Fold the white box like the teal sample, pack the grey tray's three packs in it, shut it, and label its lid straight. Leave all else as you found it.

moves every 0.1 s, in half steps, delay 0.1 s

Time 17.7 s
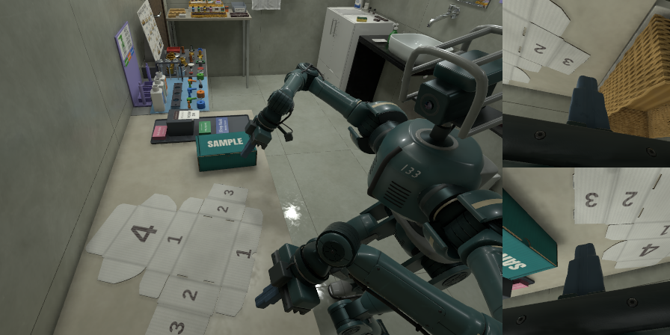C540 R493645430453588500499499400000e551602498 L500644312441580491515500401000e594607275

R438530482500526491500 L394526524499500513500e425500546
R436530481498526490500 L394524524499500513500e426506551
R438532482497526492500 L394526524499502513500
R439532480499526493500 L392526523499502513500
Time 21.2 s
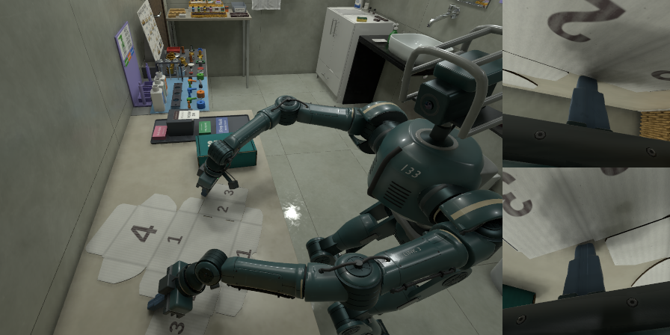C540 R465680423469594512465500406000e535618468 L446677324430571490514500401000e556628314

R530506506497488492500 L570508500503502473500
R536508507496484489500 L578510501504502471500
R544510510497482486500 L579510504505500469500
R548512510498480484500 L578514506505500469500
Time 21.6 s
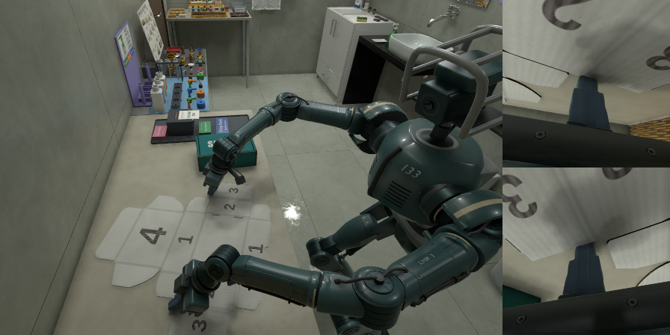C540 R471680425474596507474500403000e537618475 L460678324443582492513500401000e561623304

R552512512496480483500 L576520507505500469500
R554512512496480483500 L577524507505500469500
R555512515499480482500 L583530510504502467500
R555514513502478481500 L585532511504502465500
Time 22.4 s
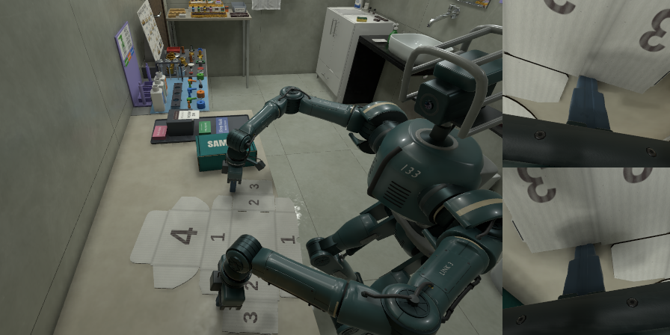C540 R492680430494600499505500400000e542619488 L492679328479598498512500401000e568619294

R541506511502486486500 L601528518504502460500
R529506508500490489500 L587522516504500465500
R522504505501494492500 L567518512504500471500
L538516508
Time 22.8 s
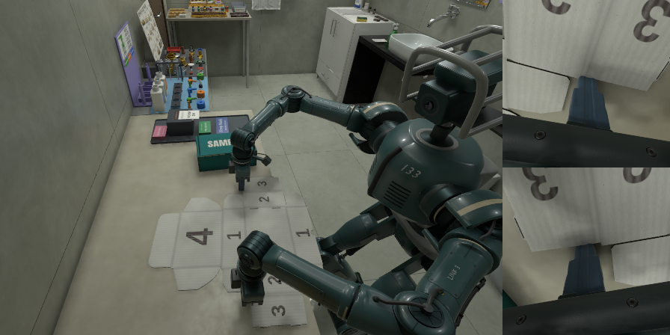C540 R497680431499600500511500401000e543619491 L505679330496600500512500401000e570618291

L520514504
L510514502
hold
hold
R496502500 L502514501 B498500500
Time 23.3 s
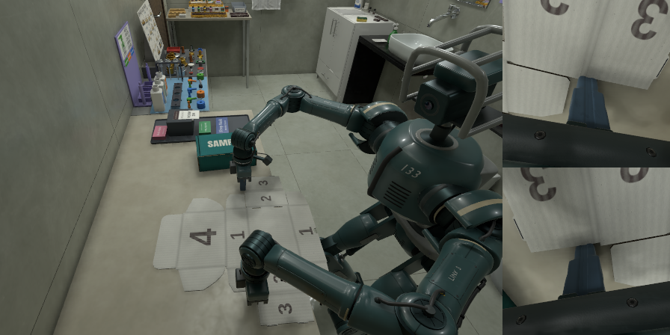C540 R498680431500600500512500401000e543619491 L507679331498600500512500401000e571618291

R488502497 L494514499 B495500499
R480502496500498500500 L488514497 B491501499
R476502494 L484514497 B489501498
R476502494 L482514496 B488501498
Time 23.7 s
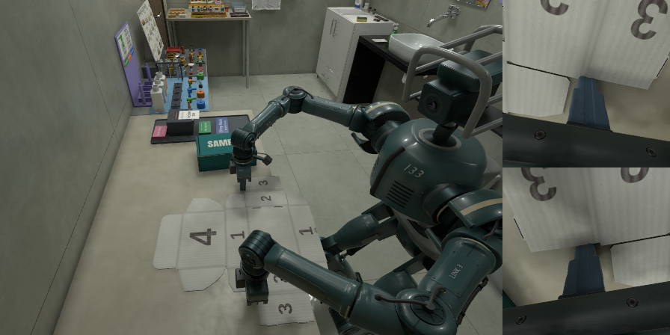C540 R498680431500600500512500401000e545619489 L507679331499600500512500401000e572619293

R478502495 L486514496 B490500499
R486502498 L492514499 B492500499
R492502499 L498514499
hold
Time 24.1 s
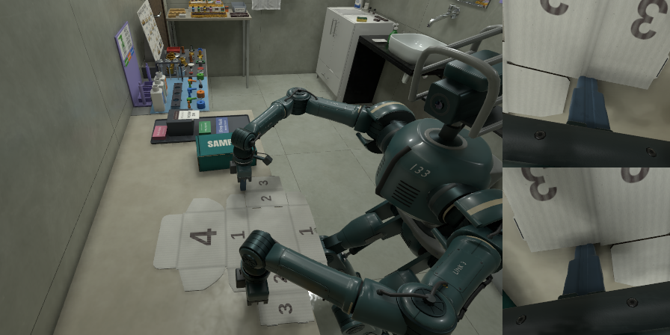C540 R498680431500600500512500401000e548619487 L507679331498600500511500401000e574619296

hold
hold
R496494498496506498500 L492488499500502500500
R490484498490514498500 L484474497
R484468497481524498500 L478460499501502503500
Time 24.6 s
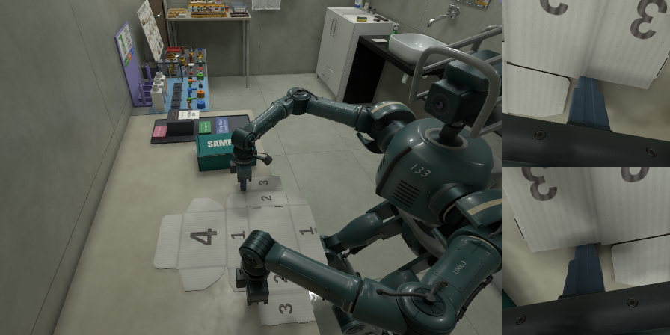C540 R497679431501600497507497400000e548619488 L505677330499600500510500401000e573618297

R480458496476532496500 L486460507500502504500
R478456495473538493500 L508470523500498509500
R480458496472540490500 L530486541501494513500
R484462497471542485500 L550496555502492516500
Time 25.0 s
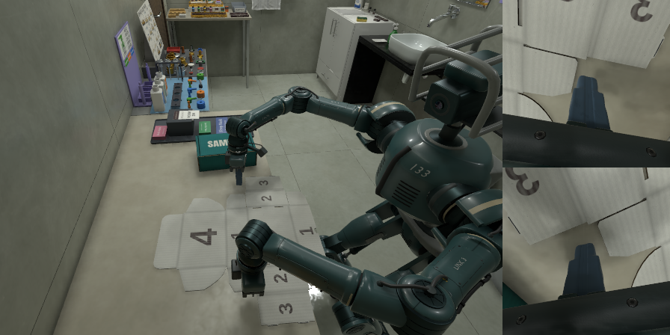C540 R493671430503598480484481403000e549619491 L506671334494600500511501401000e574615295

R486468498471542481500 L563498566503492519500
R486472498472540479500 L567500571503490519500
R486472498472540479500 L568500573503490519500
R483472499472540479500 L568500573503490519500
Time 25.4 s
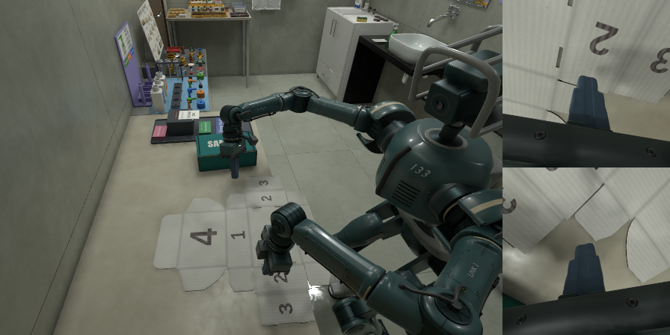C540 R490664430506591459452467419000e550621493 L519671348480598500517504402000e578614291

R483470499472540479500 L569500572503490519500
R484470497472540479500 L569500572503490519500e488484517
R483470499472540479500 L569498572503490519500
R482470501472540479500 L569498572504492517500
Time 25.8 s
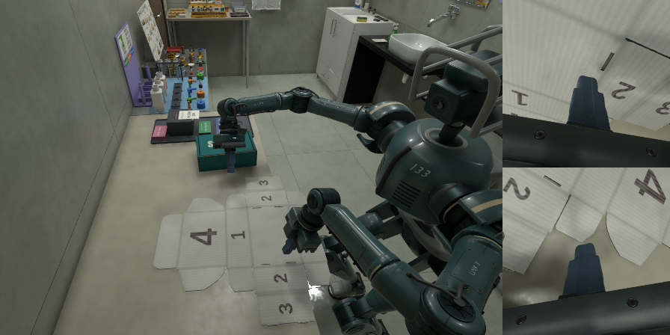C540 R486657429503578437423462449000e552623496 L536670365464593500524509403000e576611294

R483474499472538479500 L565502567504492517500
R485482495472534475500 L550514555503492514500
R485490494470532469500 L536526537500494509500
R486498492469528467500 L518538519
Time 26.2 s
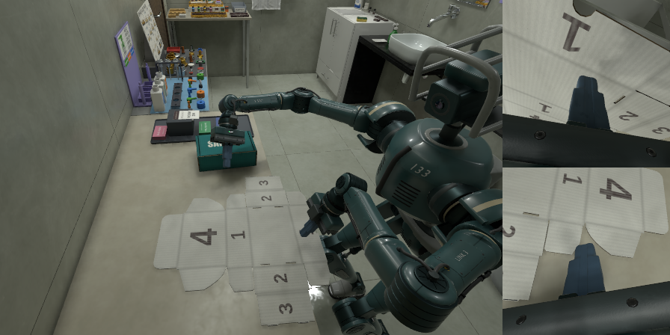C540 R483653429498565424408469475000e554626499 L546672376455589499527513405000e569611304

R489504491469524465500 L506546507
R489506491469520465500 L496548500
R491506492472518468500e501518498 L492544499
R492504494479514478500e502512501 L487538499
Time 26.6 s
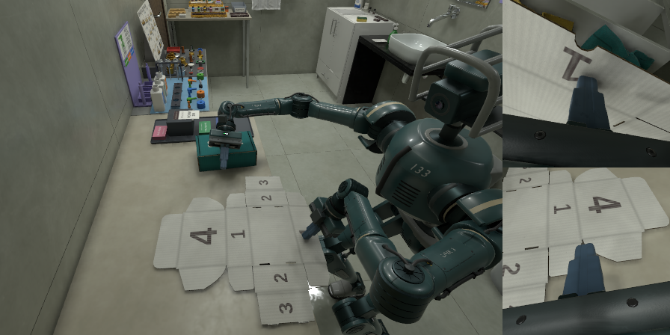C540 R481654427498546411400491497000e554631498 L547681377455589499528513405000e567617305

R494502493487510485500 L487530499
R498502484492502492500 L491518500
R503504473
R504504456499494502500
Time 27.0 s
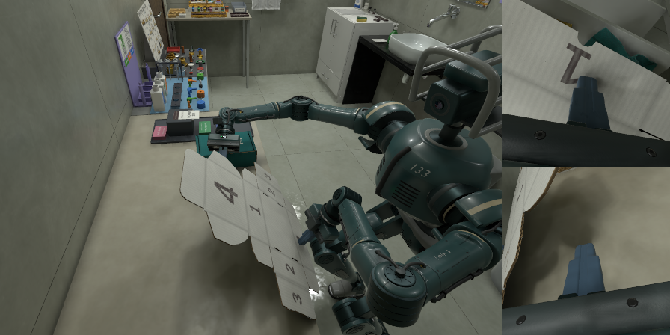C540 R480654423498539408400501503000e553633497 L545686377455589499528513405000e567619306

R504506445497492501500
R505506439497492501500
R503506443497494501500
R504506451498494499500
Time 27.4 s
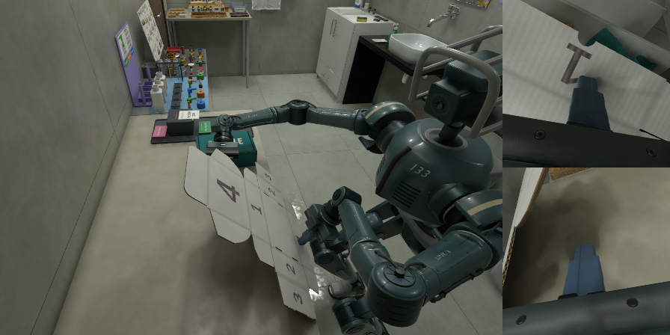C540 R481655413502537407400500498000e550635490 L545686377455589499528513405000e567619306

R504506467498496499500
R504502482
R501500494
hold
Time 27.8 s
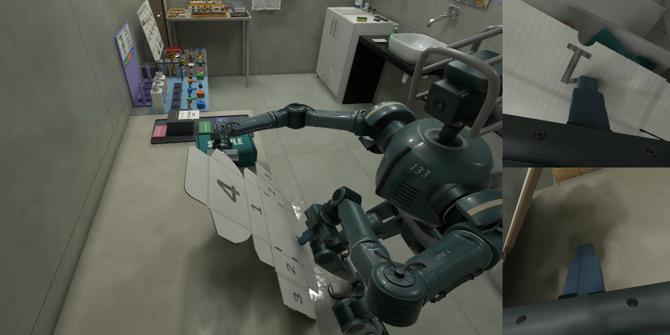C540 R482656406504536407400500495000e548636487 L545686377455589499528513405000e567619306

hold
L503484499497500507500
L503466499492500514500
L492454503488502523500
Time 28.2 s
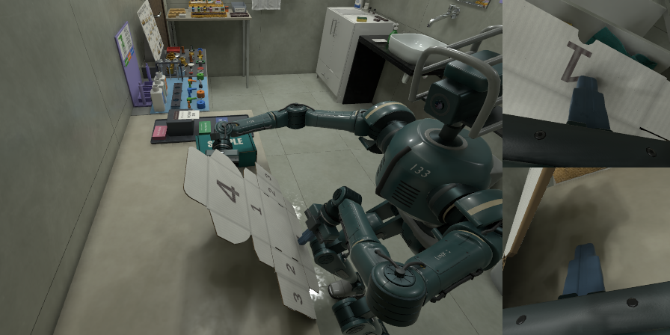C540 R482656406504536407400500495000e548636487 L545683377450587496527512404000e567617307

L472450503486504531500
L441450500487506540500
L415452500487508545500
L410456500488510543500
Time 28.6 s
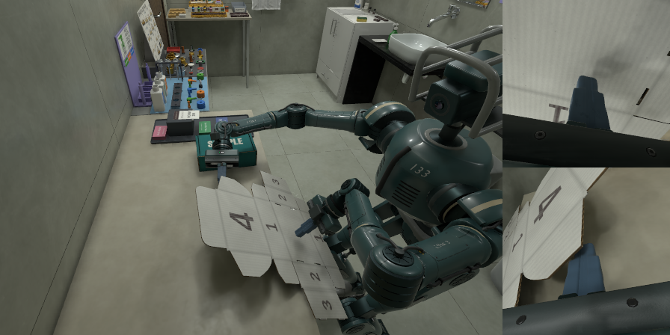C540 R482656406504536407400500496000e548636487 L534672377428569491520509402000e565611312

L423466501489510536500
L447490501491506525500
R500502500500498500500 L468512499495504515500
R500506500500496500500 L482526496
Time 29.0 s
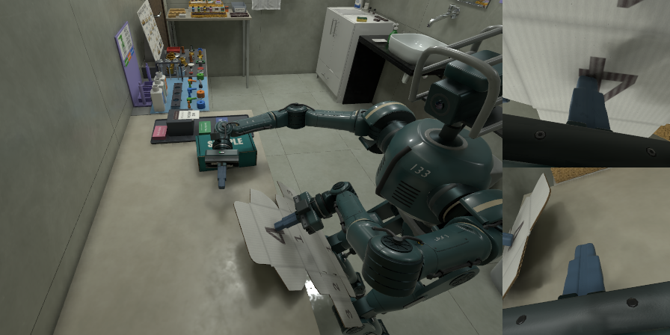C540 R482656406505536407400500495000e548636487 L522669378416553491514506401000e564610314

R501512498500494500500 L493530497
R501520498502492501500 L495534496
R501524498503490499500 L497538497
R501522498503492499500 L497536497
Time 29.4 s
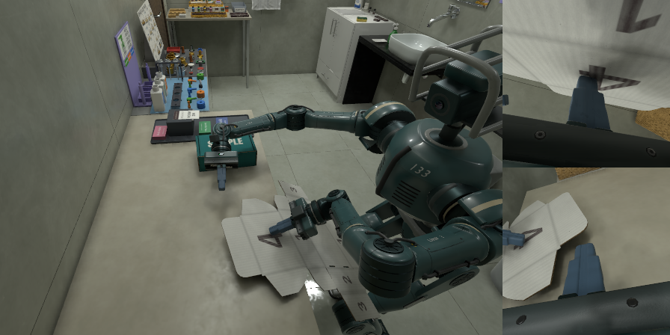C540 R482660406510537408401500489000e547637483 L520675377415552492513506401000e564614314

R500516500502494501500 L497532497
R500510500 L501528498
L503528497
hold
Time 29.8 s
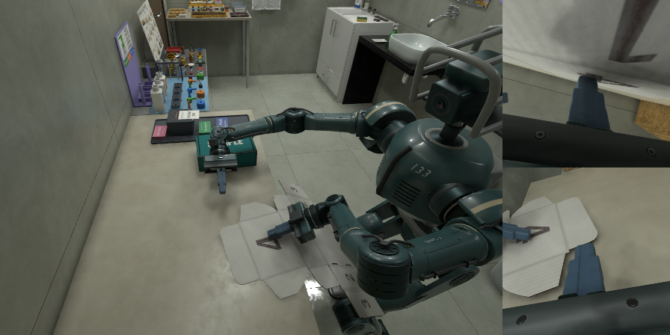C540 R482662406512538408401500487000e546637481 L519676377413549492513507401000e563615315

hold
hold
hold
R508498512502500501500 L503526497500500489500
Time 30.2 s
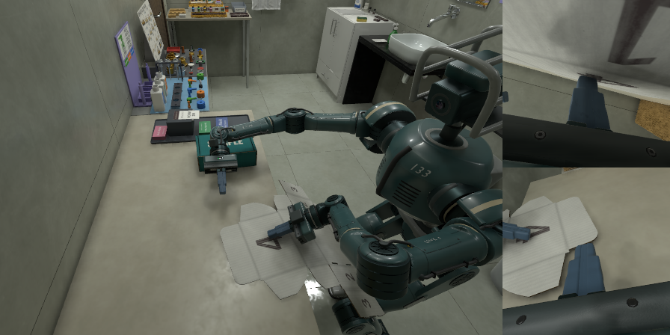C540 R482662406512538408401500487000e546637481 L519676377413549492513507401000e563615315

R519494528503500503500 L503526499502500486500
R534490552507500505500 L503526499502498481500
R549486567508500506500 L503524497502498479500
R557482579509500508500 L503524497504500476500e505490493
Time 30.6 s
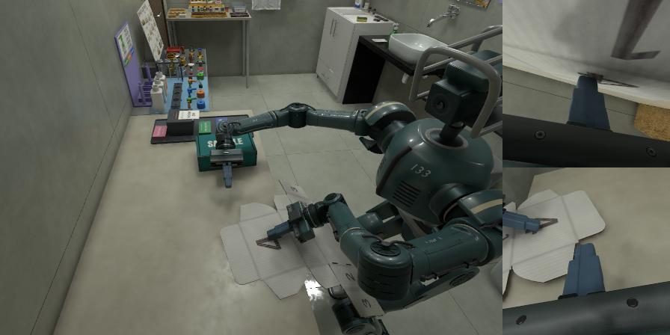C540 R490659416510542410401496487000e553636495 L519676377417555492515507401000e564614314

R562482584509500508500 L503522497506500472500e507490490
R564486583509498510500 L502522496504498471500
R570490580509498510500 L502522496505498474500
R576500572508500508500 L503520499504500476500
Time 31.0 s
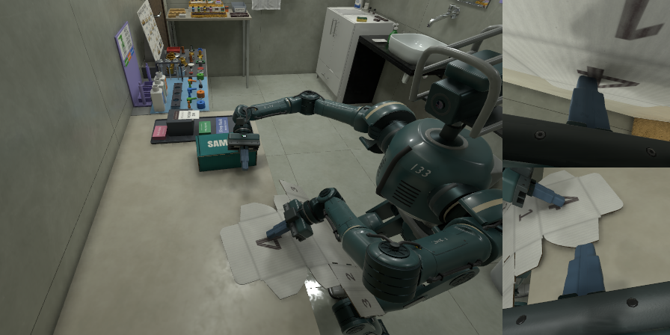C540 R504656434507549413402489486000e568632514 L519676377426567493516508402000e565612311

R582512566508500508500 L503520499502500479500
R585520561506500507500 L503520499503498484500
R588522558506500507500 L503518499504498486500
R587524555506500507500
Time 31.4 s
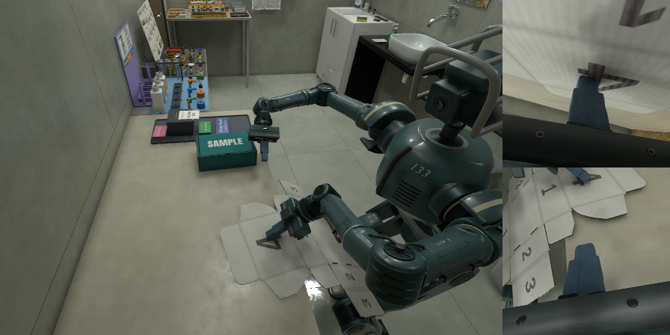C540 R522659447503553415402484487000e588629527 L519677377432573494518509402000e566611310

R587528555504500506500
R580538552504500506500
R568552545505500504500
R545572528
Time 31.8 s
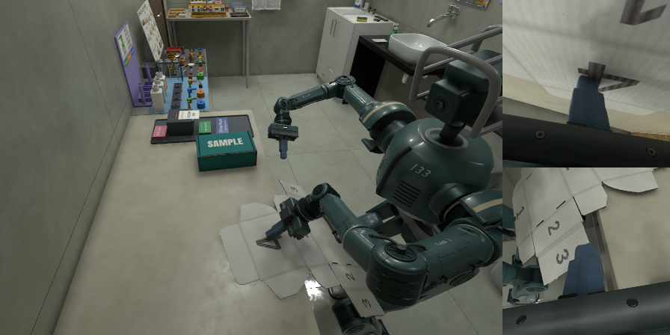C540 R541668459499556417403479487000e608623533 L519677377432574494518509402000e566611310

R521594516502498501500
R506608507
R499608502500500500500
R501596494
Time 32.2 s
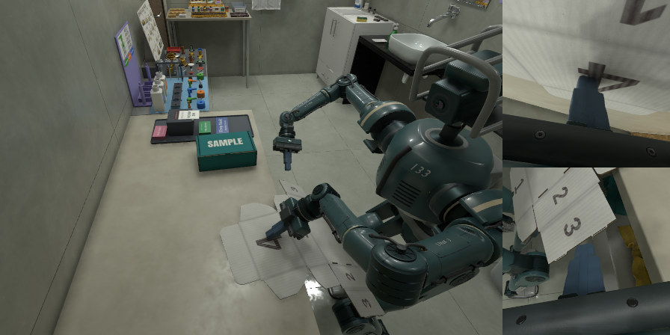C540 R543690460500556417403479486000e605625532 L519677377433574494518509402000e566611310

R502580481
R503562462
R504550450
R507542444
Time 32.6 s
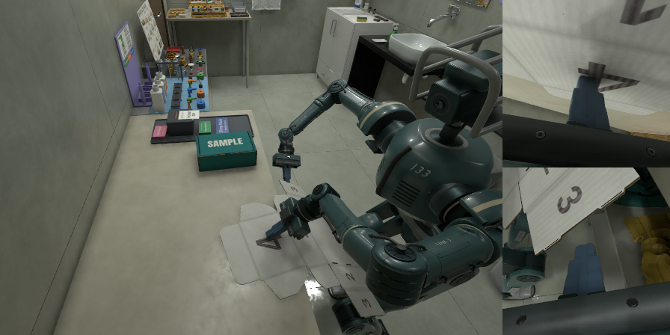C540 R544702453500556417403479486000e598631530 L519677377433574494518509402000e566611310

R507536444e467516490
R506518457
R501494472
R503472488
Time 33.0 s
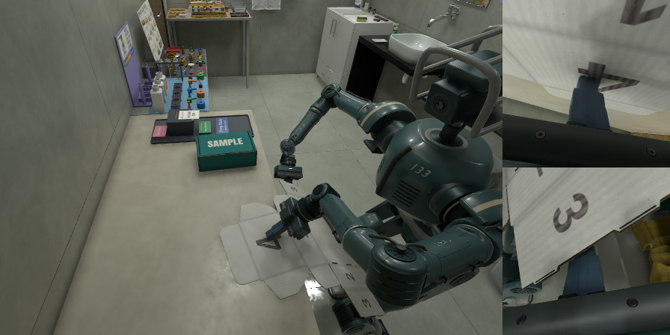C540 R546705443500556417403479486000e593633529 L519677377433574494518509402000e566611310

R500454496
R500448500
R499446497
R499452497
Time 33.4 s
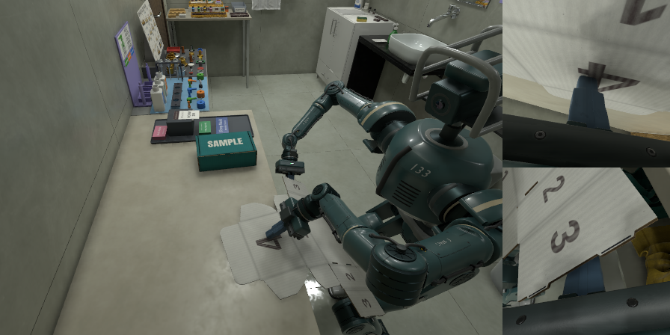C540 R546695443500556417403479486000e597629530 L519677377433574494518509402000e566611310

R499462497
R500478500
hold
R498500499
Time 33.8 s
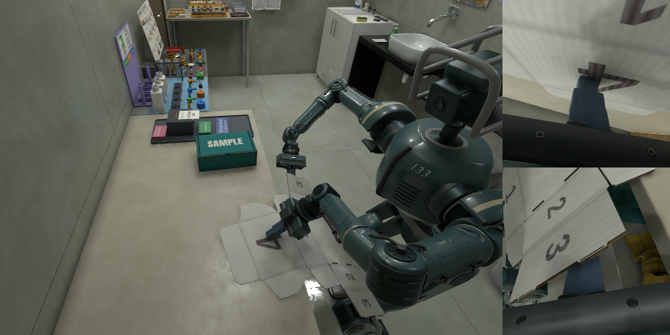C540 R546690443500556417403479486000e599628531 L519677377433574494518509402000e566611310

hold
L501518498
R498498499 L493518497
R496492498 L481518494
R494488498 L468518493
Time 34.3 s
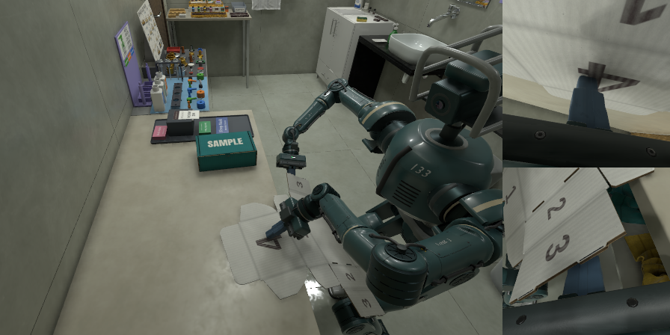C540 R545689443500556417403479486000e599628531 L517677376433574494518509402000e566611310

R493486497 L464516493
R494488498 L466512494
R496490498 L470512494
L481512494
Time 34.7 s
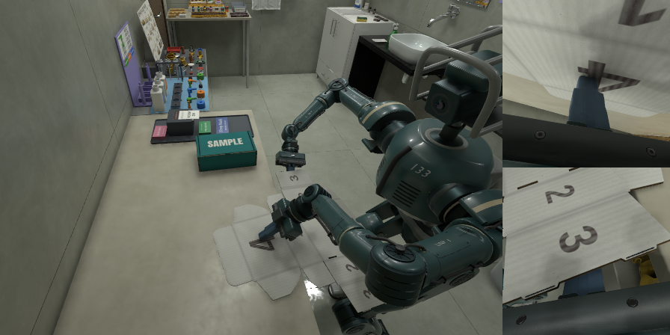C540 R544686442500556417403479486000e599628531 L511677376434575494518509402000e566611311

hold
hold
hold
L483512495
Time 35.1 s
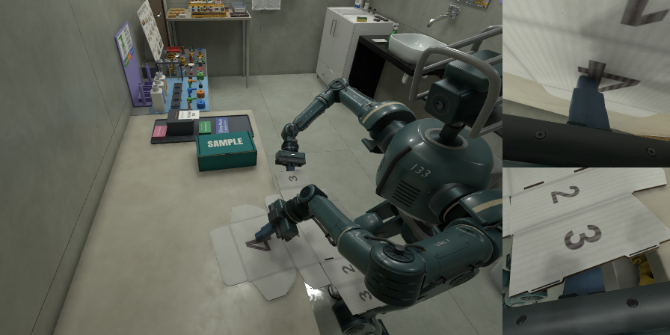C540 R544686442500556417403479486000e599628531 L510677375434575495518509402000e566611310

L468512493
R498502499 L462514492
R497502501 L457514492
R495500515 L456514492
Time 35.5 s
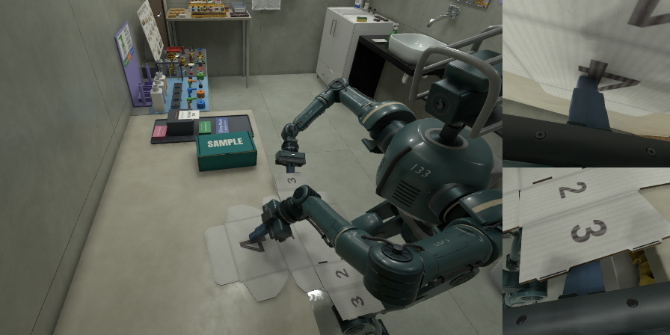C540 R544686443500556417403479486000e599628531 L503677374434575494518509402000e565612311

R495500533 L456514492
R491502555 L456514492
R488500569 L456514492
R486496568503500499500 L456514490
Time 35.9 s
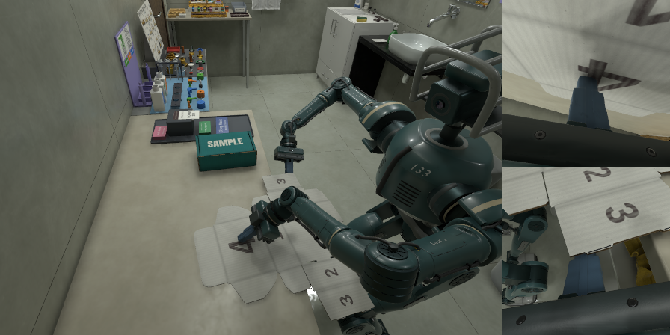C540 R543685455500556417403479486000e604626532 L494677373434575494518509402000e564613313

R488488558504500500500 L456512490
R487464534512502498500 L456512490
R486442511518504499500 L457512492
R482430492524504500500 L457512492
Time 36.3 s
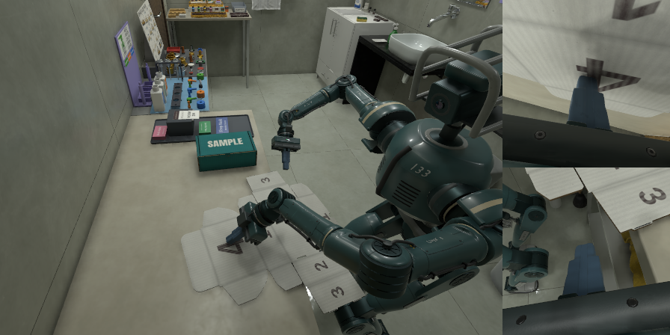C540 R540676461498564423403481486000e607624533 L485677372434575494518509402000e563615316

R476434479527504499500 L457512492
R465458454528504497500 L462512492
R455482433525504498500 L467512495
R448498419523504497500 L480512496
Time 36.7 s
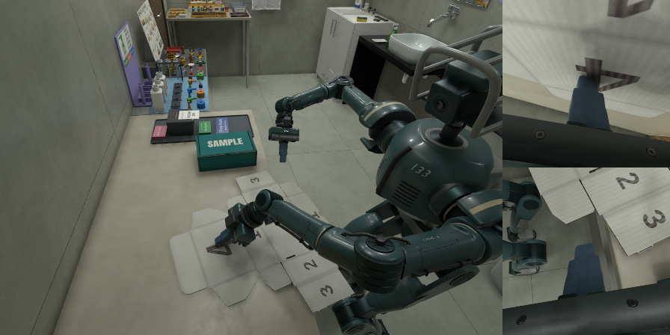C540 R533668452497577436402484485000e596626530 L479677371434575494518509402000e562616319

R446504413523504497500e387512455
R444504413524504500500e384502441
R443504414524504500500
R448508419520504498500
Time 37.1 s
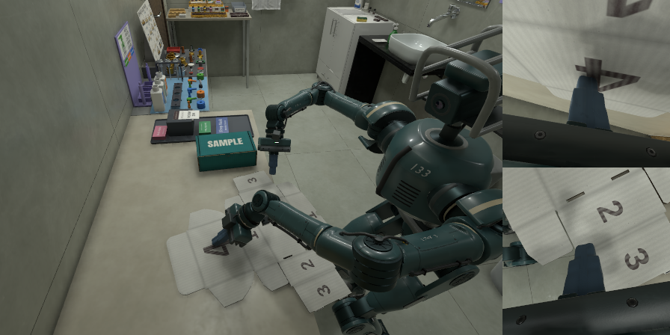C540 R522669434496587451402488485000e572628518 L478677370434575494518509402000e562617319

R450512424518502499500
R454520434511502500500
R459524443504502500500
R468524458
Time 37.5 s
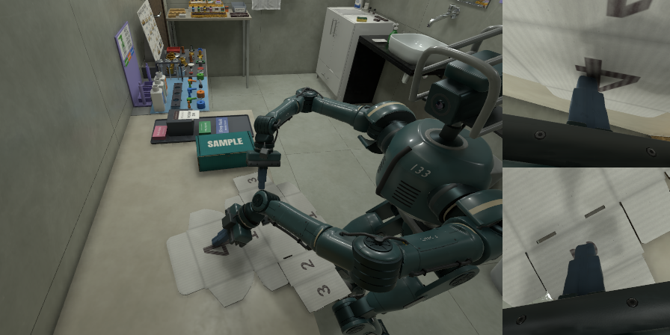C540 R512672419497591459402490486000e557628503 L478677370434575494518509402000e562617319

R477520468
R486512483
hold
hold
